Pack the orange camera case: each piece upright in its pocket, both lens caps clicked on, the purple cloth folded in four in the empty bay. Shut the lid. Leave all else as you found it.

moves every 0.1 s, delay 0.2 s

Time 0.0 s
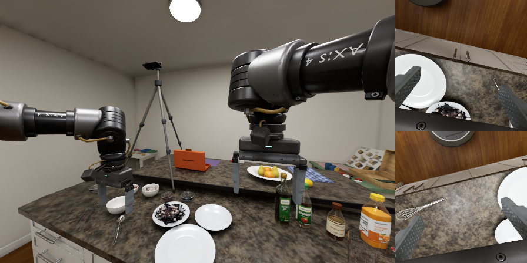C503 R532540323500600500406500535110e545488259 L427569355500600500407500536110e392498302 E521504

hold
R500498500 L500498500
R500494500e500494500 L500494500e500494500
R500489500e501488500 L500489500e500488500
R500483499e502482501 L500483499e499482501
R501478499e499479500 L501478499e500479500
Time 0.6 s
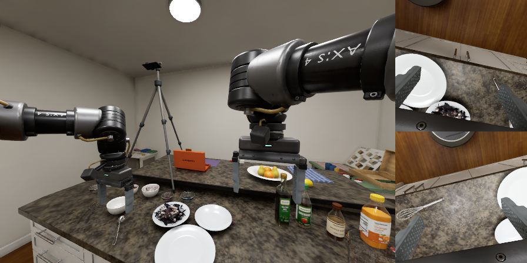C503 R532540323500600500406500535110e545488258 L427569355500600500407500536110e393498302 E521504

R501472500e494477498 L501472500e502475499
R500471500e492477497 L500471500e503474498
R499474500e495477499 L500474500e502476499
R500477499e500478500 L500477499e500477500
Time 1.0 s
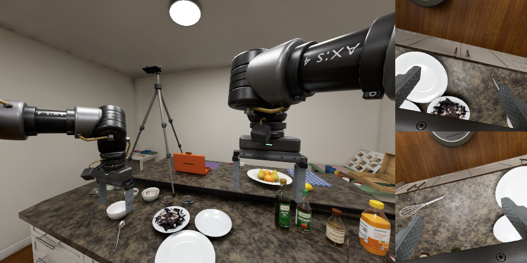C503 R532539323500600500406500535110e544489258 L427567355500600500407500535110e393498302 E521504

R501478500e501477500 L500478500e500478500
R501478500e502477500 L500479500e499478500
R500478500e501477500 L500478500e500478500
R500478499e501478501 L500478499e499478500
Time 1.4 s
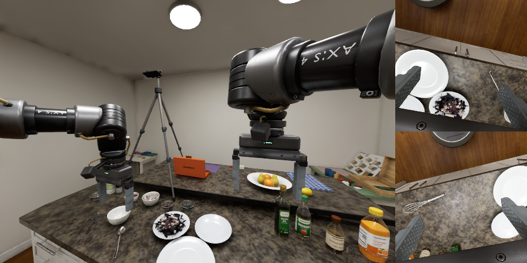C503 R532539323500600500406500535110e543489258 L427567355500600500407500536110e393498301 E521504

R500478500e500478501 L500477499e500478500
R500477500e500478500 L500477500e500477500
R500477500e499477500 L500477500e501477500
R500477500e500477500 L501477500e500477500
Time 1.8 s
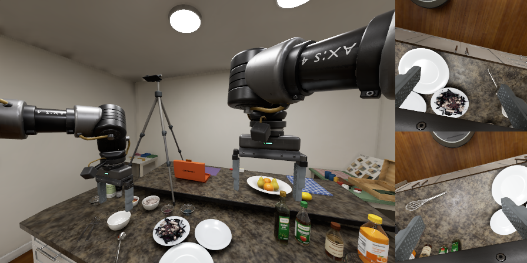C503 R532539323500600500406500535110e543489258 L427567355500600500407500536110e393498302 E521504

R501478500e502477500 L501478500e499478501
R501478499e501477500 L500478500e500478501
R500478499e501478500 L500478500e500478500
R500478500e500478500 L500478500e500478500
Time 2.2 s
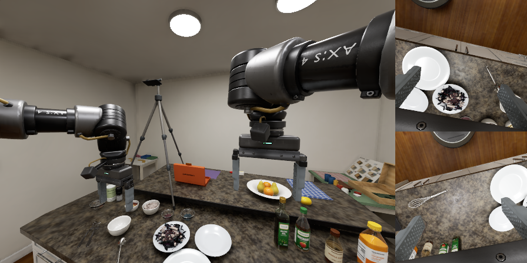C503 R532539323500600500406500535110e543489258 L427567355500600500407500536110e393498302 E521504

R500478500e500478500 L500478499e500478500
R500480500e502478501 L500480499e499479500
R500483500e507478503 L500483500e497481502
R501489500e508483503 L500489500e497486502
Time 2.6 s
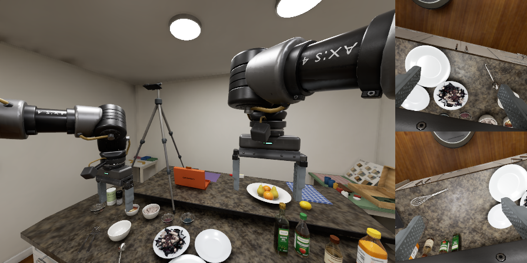C503 R532539323500600500406500535110e543489258 L427567355500600500407500536110e393498302 E521504

R501495500 L501495500
hold
hold
hold
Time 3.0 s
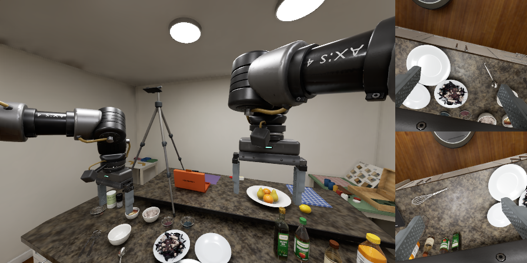C503 R532541323500600500406500535110e546488259 L427569355500600500407500536110e392498302 E521504

hold
hold
L500499500
L498500500
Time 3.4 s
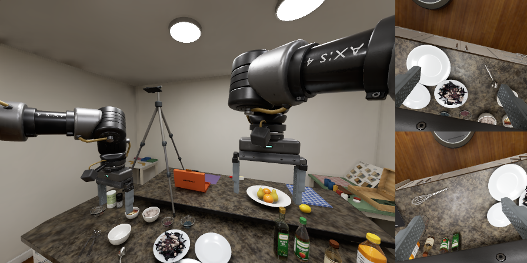C503 R532540323500600500406500535110e546488259 L427569355500600500407500536110e392498302 E521504

L495501499500501499500
L492502498500501497500
L489503496500502495500
L486504495501503494500e479508489
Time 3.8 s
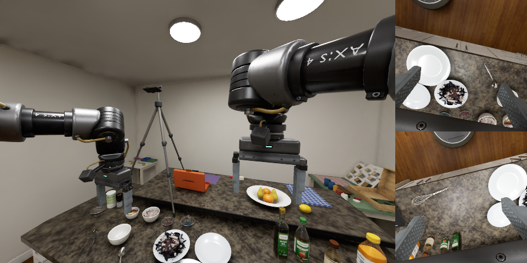C503 R532540323500600500406500535110e545488259 L426569355501600500407501536110e391498302 E521504

L483507494501504494500e476510487
L482509493501504493500e472513486
L482512492501505491500e468518486
L483515490501507489500e466523485
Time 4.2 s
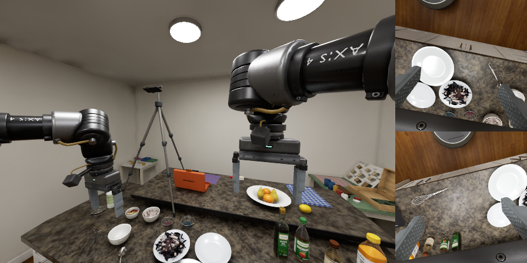C503 R532540323500600500406500535110e546488259 L420572353509600501409508540110e383501298 E521504

L484519489501508488500e464529484
L487522489502509486500e463534485
L491525489503510485500e464539486
L497528488503512485500e466543488
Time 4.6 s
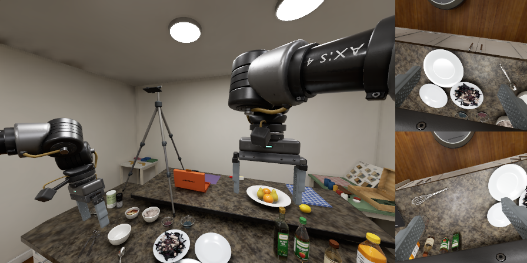C503 R532540323500600500406500535110e546488259 L413578349524597501415521549110e370510292 E521504

L504530488504514484500e469549492
L512530489505515484500e473551495
L518530491506517483500e478553500
L524529492507518483500e483556505
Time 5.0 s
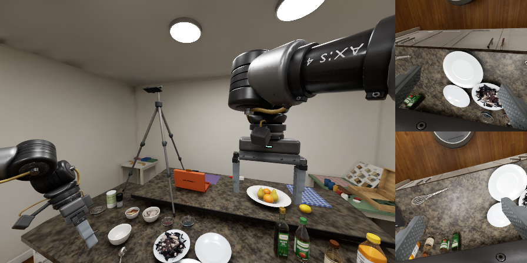C503 R532540323500600500406500535110e546488259 L413589345545589499431535563110e356527287 E521504

L530527493508519484500e488555510
R500500500 L537525493509520484500e495554515
L541522494510521485500e501550520
L545519494511522486500e506546525
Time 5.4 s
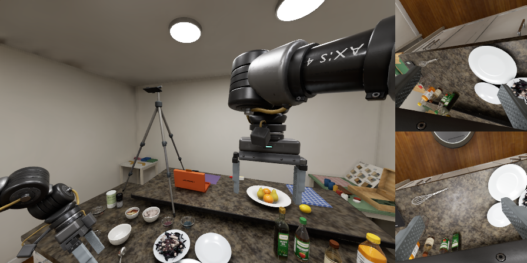C503 R532541323500600500406500535110e546488259 L423601342563577494458540581110e349549289 E521504

L548515494512523487500e512541528
L550512494513524488500e517535532
L552508493515525489500e521528537
L553505491516527491500e528522540
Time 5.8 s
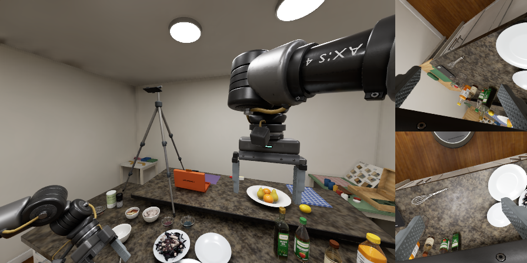C503 R532540323500600500406500535110e546488259 L441608340574566484493531595110e351568298 E521504

L553502488517527492500e531515543
L552500486517528493500e534504542
L550499484518528494500e536497540
L545498483519528496500e539490540
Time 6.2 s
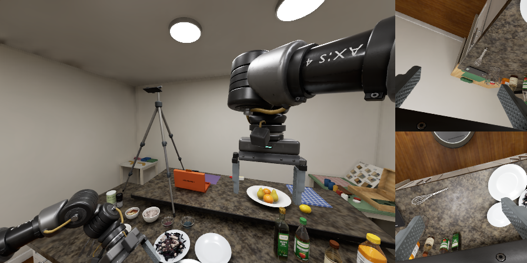C503 R532541323500600500406500535110e546488259 L462610336573561470531509595110e361577314 E521504

L540497482520528497500e540484538
L535498483520528498500e540476533
L530499484520528500500e541468530
L524499486520527502500e540462526
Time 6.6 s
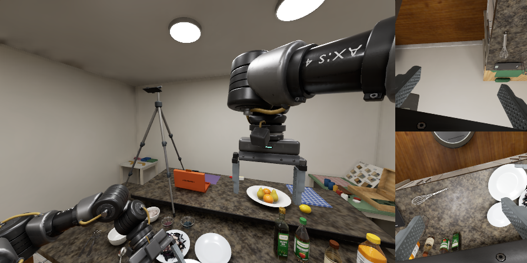C503 R532541323500600500406500535110e546488259 L479610329563567460565483574110e376574330 E521504

L518499489520526503500e539459520
L513501491519525504500e538458515
L509501495519523505500e537454509
L504501498518522506500e534453504
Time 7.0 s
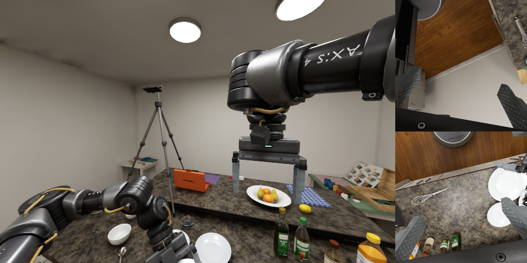C503 R532540323500600500406500535110e545488259 L488609324546579460587470539110e392560340 E521504

L500500501518520506500e530455499
L496500504517518507500e527457496
L494499507516516508500e527457493
L492498509514515508500e524461491
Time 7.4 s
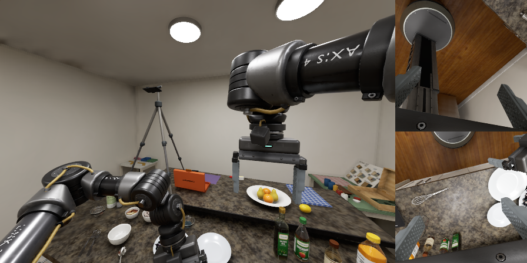C503 R532540323500600500406500535110e545488259 L489610324528591470596472504110e406542342 E521504

L492496510513513508500e521464489
L491495510512512508500e519465487
L490495510511510507500e516470487
L490495510509508506500e513474487
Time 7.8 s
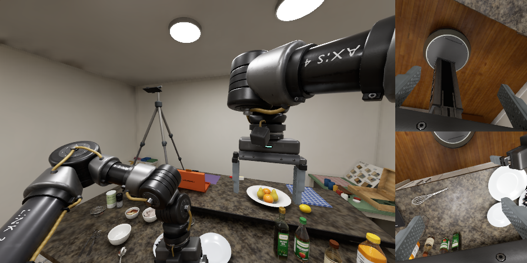C503 R532540323500600500406500535110e545488259 L486609327513598484597484480110e415527339 E521504

L491495509508507506500e512479489
L493495508506505505500e510482490
L494495506505504504500e508486492
L496496505504503503500e505490494
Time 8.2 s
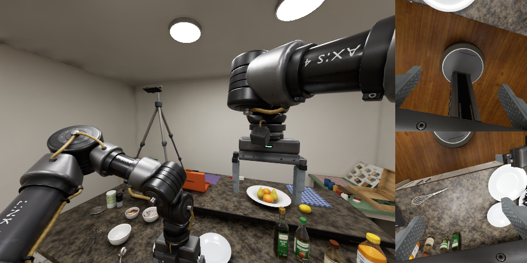C503 R532540323500600500406500535110e545488259 L483607331504600496595495468110e421516334 E521504

L497498503e503494496
hold
hold
hold
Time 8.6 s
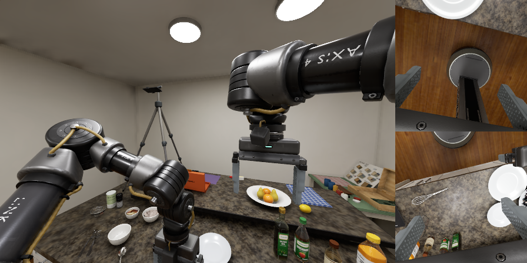C503 R532540323500600500406500535110e545488259 L481606333500600500594500465110e423512332 E521504

R507504497e515496497 L507499502
R516509493e532494495 L514497505
R529516488e551494494 L525495509
R538522484 L534493512
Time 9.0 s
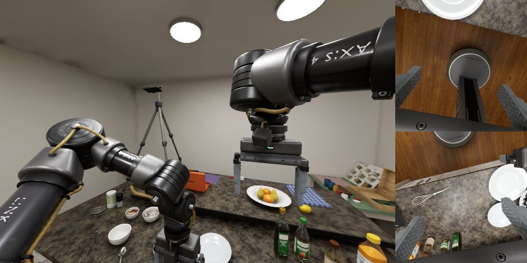C503 R534541323500600500406500535110e548487258 L483606334500600500594500465110e425512331 E521504

R545526481 L541492515
R546527481 L544492517
R545528481 L543492518
R543528481e553510486 L541491517
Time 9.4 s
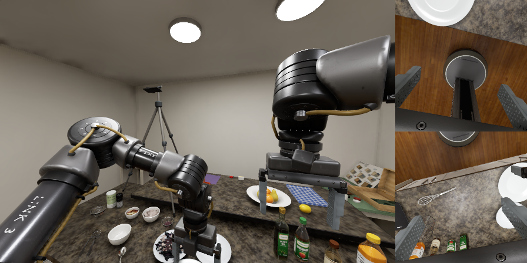C503 R548550316500600500406500535110e570486257 L495603339500600500594500465110e434511332 E521504

R541526481 L538491516
R538523482 L535493514
R530518486 L527495510
R521513490 L518496507
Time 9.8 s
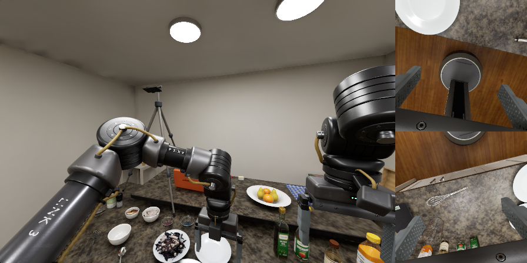C503 R565561309500600500406500535110e592490252 L511600345500600499594500465110e451511331 E521504

R509507495 L508498504
R501502499 L501499502
hold
hold
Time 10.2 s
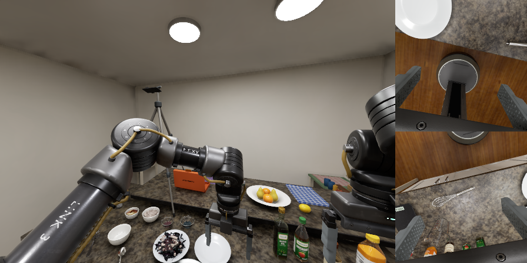C503 R572566306500600500406500535110e601494248 L518598348500600500594500465110e458512329 E521504

hold
E497508
E487531
E473564
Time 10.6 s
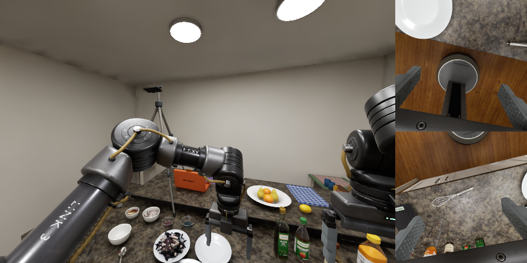C503 R572566306500600500406500535110e602494249 L518598348500600500594500465110e459512329 E521504

E459597
E449621
E445632
E447626
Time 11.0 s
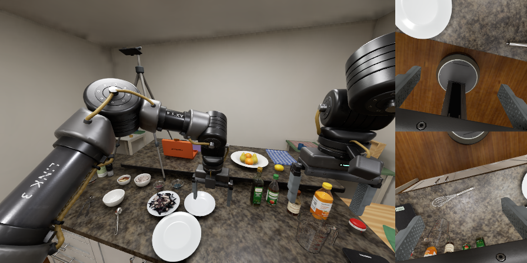C519 R563560314500600500403500524110e599488261 L504592350500600500597500476110e447506324 E514520

E457603
E471569
hold
hold
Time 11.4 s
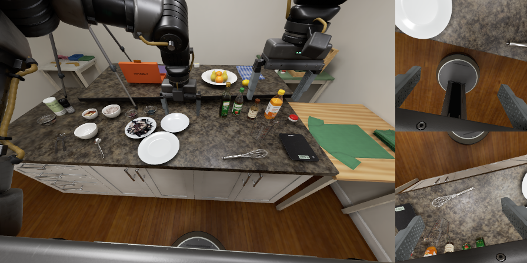C549 R543549331500600500400500503110e589477286 L478582353500600500600500497110e428496316 E502549

hold
hold
hold
hold
L500500500
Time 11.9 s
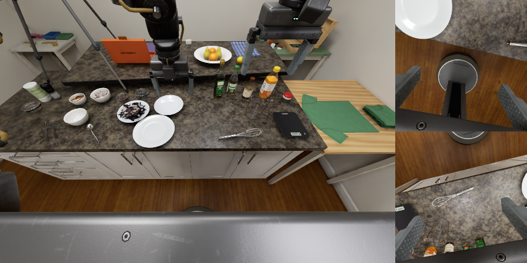C554 R540548334500600500400500500110e588476290 L474581354500600500600500500110e425494315 E500554

B500500502
B500500508
B501500515
B502500523
L498500500 B502500530
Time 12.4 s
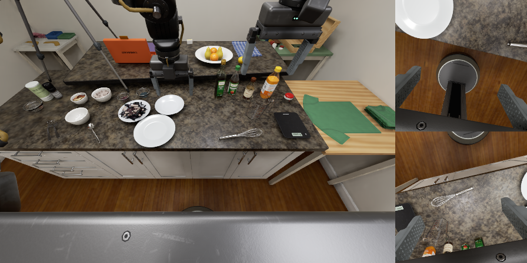C554 R540548334500600500400500500110e588476290 L474581354500600500600500500110e426494315 E500554

B502500537
R498500500 L498500500 B502500542
B503500549
B503500554
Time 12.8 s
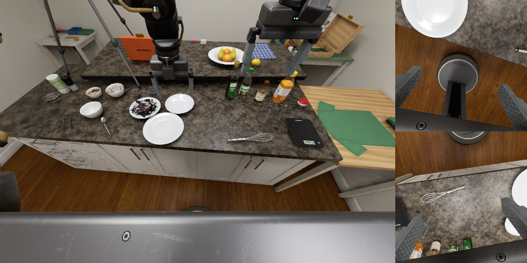C554 R540548334500600500400500500110e589476289 L473581354500600500600500500110e427494316 E500554

R499499500 L499500500 B503500560
B504500564
B504500569
B504500574
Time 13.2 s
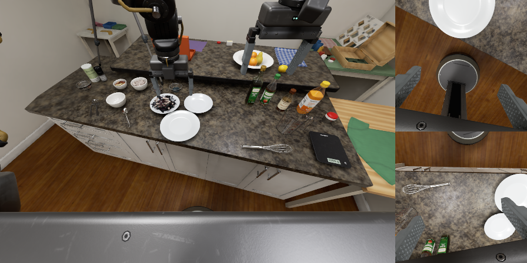C554 R539548334500600500400500500110e589476288 L473581354500600500600500500110e427494316 E500554

R499500499 L499500499 B504500578
B505500579
R499500499 B505500581
B505500584
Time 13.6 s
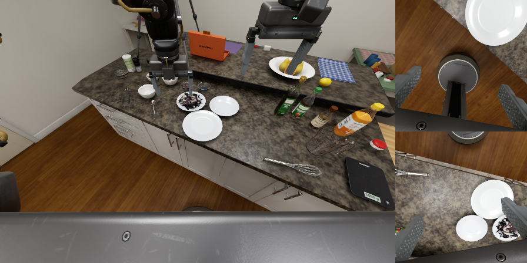C554 R539548334500600500400500500110e589476287 L473581354500600500600500500110e428494316 E500554

B505500585
L499499499 B505500586
B505500585
B505500586
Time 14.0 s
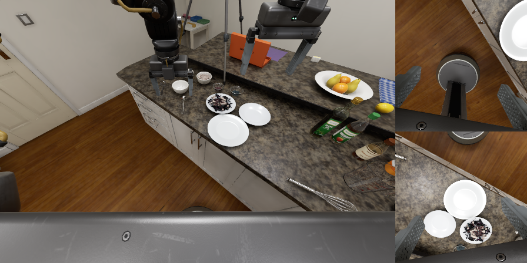C554 R539548334500600500400500500110e589476287 L473581354500600500600500500110e428494316 E500554

B505500584
B505500580
B505500577
B504500575
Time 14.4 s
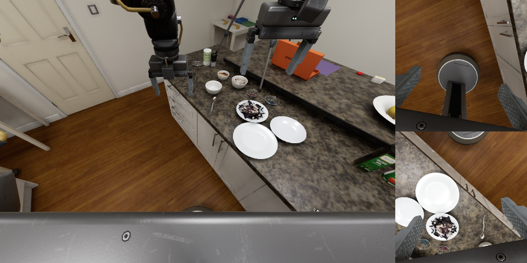C554 R539548334500600500400500500110e589476287 L473581353500600500600500500110e428494316 E500554

B504500572
B504500567
L500500499 B504500562
L501500500 B504500556
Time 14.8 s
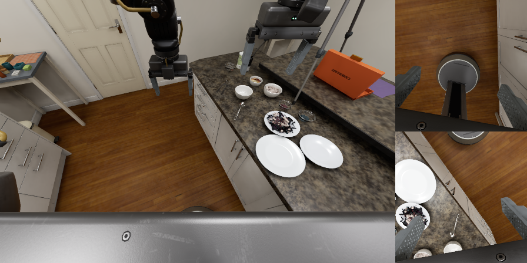C554 R539548334500600500400500500110e589476288 L473581353500600500600500500110e427494316 E500554

B503500550
R502500499 B503500545
B502500538
B502500532
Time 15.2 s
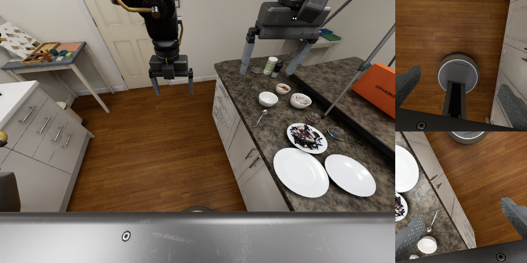C554 R539548334500600500400500500110e589476289 L473581354500600500600500500110e427494316 E500554

L501500499 B502500525
B502500518
R502500500 L502500500 B501500511
hold
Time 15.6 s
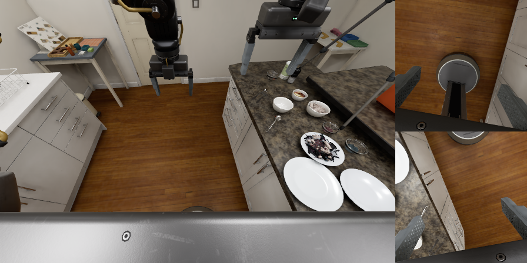C554 R539548334500600500400500500110e588476290 L473581354500600500600500500110e426494315 E500554

hold
hold
hold
hold
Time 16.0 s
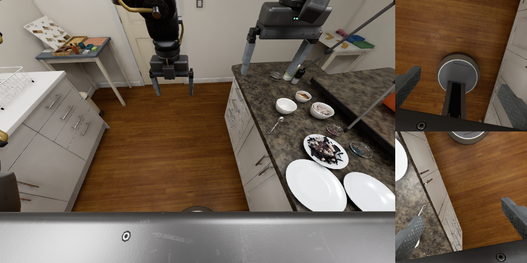C554 R540548334500600500400500500110e587476290 L474581354500600500600500500110e425494315 E500554

hold
hold
B502500500
B505500500
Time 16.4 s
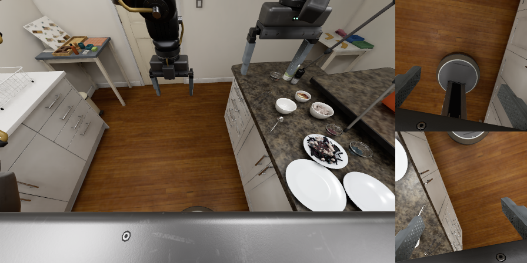C554 R540548334500600500400500500110e588476290 L474581354500600500600500500110e425494315 E500554

B509500501
B512500502
B516500502
B520500502
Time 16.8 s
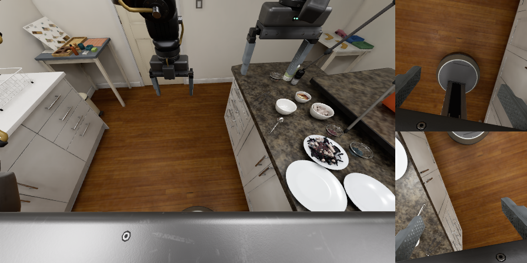C553 R540548334500600500400500500110e587476291 L474580354500600500600500500110e425494315 E500554

B523500502
B526500503
B529500503
B533500503
